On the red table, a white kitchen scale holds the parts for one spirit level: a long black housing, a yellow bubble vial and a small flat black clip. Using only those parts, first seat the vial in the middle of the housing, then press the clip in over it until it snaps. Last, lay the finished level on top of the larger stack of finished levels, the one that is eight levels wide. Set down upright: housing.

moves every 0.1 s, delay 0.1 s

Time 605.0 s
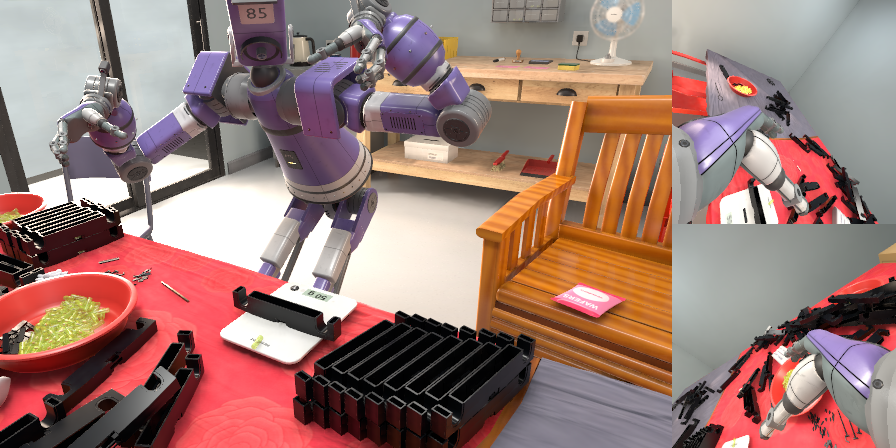C523 R376566510562538432424509436096t515488623i521606624m504606625r487607622e355604607 L499529482429539441433489573096t515512623i521394624m504394625r487393622e566563524

hold
R500498500 L500501500
R500493500e500494500 Le501500502
R500489500e501489501 Le502499503
R500487501e501487502 L500500500e502498504
R500491500e501490501 L500500500e502498504
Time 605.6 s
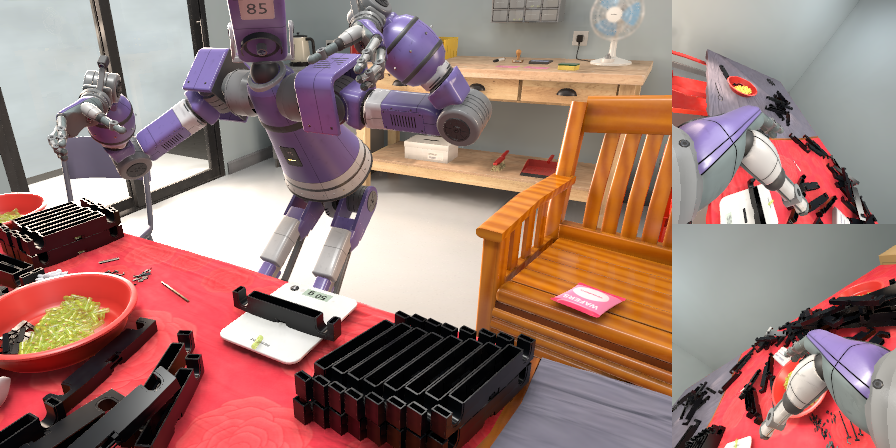C523 R376562510562538431424509436096t515488623i521606624m504606625r487607622e355601607 L499529482429539441433489573096t515512623i521394624m504394625r487393622e566563525

R500495499e501494501
hold
R500500500
hold
hold
hold
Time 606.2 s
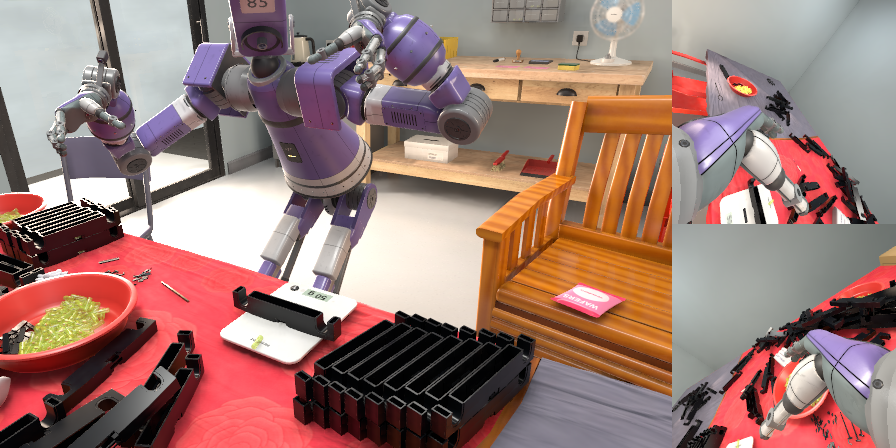C523 R376560510562538432424509436096t515488623i521606624m504606625r487607622e355598607 L499529482429539441433489573096t515512623i521394624m504394625r487393622e567562526

Li499500500m500507500r500502500
Li497500500m500533494r500520501
Li495500500m501556473r501552487
Li495500500m502552456r502563458
Lm502530459r502544447
Lm501509477r502517459
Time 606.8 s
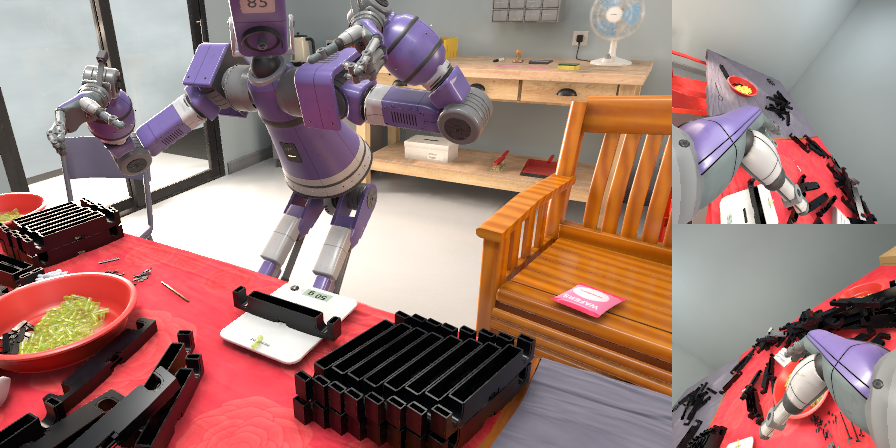C523 R376560510562538432424509436096t515488623i521606624m504606625r487607622e355598607 L499529482429539441433489573073t515512623i516395624m505452592r489454597e567562526

Lm501502492r501502484
Lm500501495r501500494
Lr500500497
Lm500500497
hold
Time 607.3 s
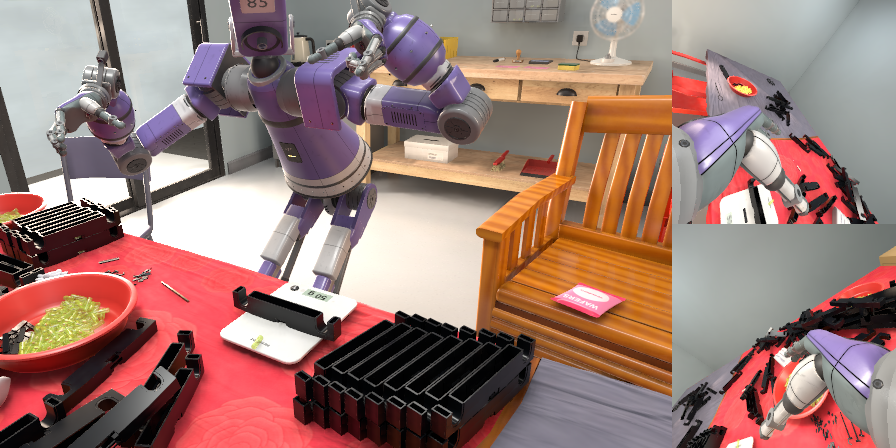C523 R376560510562538432424509436096t515488623i521606624m504606625r487607622e355598607 L499529482429539441433489573071t515512623i515395624m506457575r490460567e567562526

L500501500t500496501i500509502
L499503498t500491502i500515502
L498504497t500489501i500516497
Lt500488500i500512493
L499501500t500490496i500510486
Lt500490491i501511486
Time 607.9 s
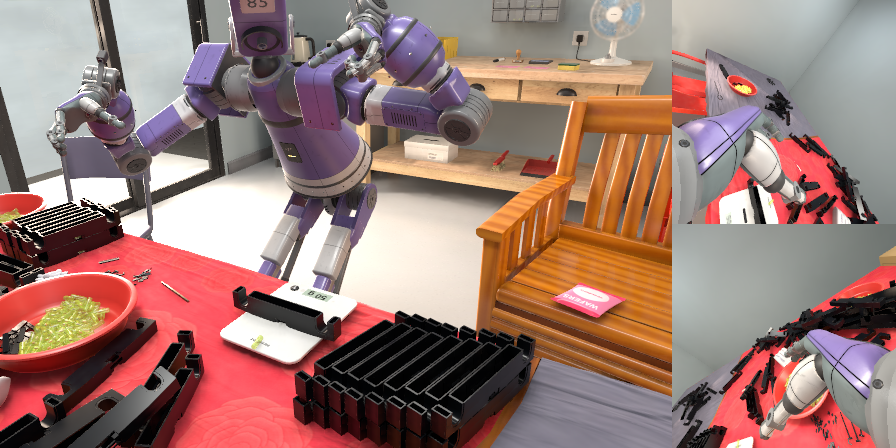C523 R376560510562538432424509436096t515488623i521606624m504606625r487607622e355598607 L499530481429539441433489573051t515501625i515413622m506456575r490460566e567563526

L500500500t500487483i501510489
Li500503495
L501500499t501490490i500502499
L502502496501500499500t500497496i500502500
L504504491501501498500t501496499
